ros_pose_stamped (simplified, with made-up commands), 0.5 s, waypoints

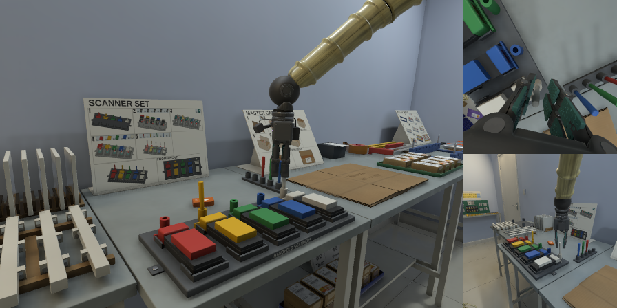R 654 -324 101, 0 1 -100, 62 -78 -1, 26. Base. Camera 187 332 297, 71 -68 -19, -69 -72 2
pose: {position: {x: 0.6541, y: -0.3245, z: 0.1007}, orientation: {x: -0.944, y: -0.331, z: 0.001, w: 0.004}}
gripper: {position: 0.0258}
base: {forward: 0.0000, left: 0.0000, turn_left: 0.000}

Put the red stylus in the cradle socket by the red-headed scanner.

pose: {position: {x: 0.6778, y: -0.3361, z: 0.1465}, orientation: {x: -0.944, y: -0.331, z: 0.000, w: 0.003}}
gripper: {position: 0.0288}
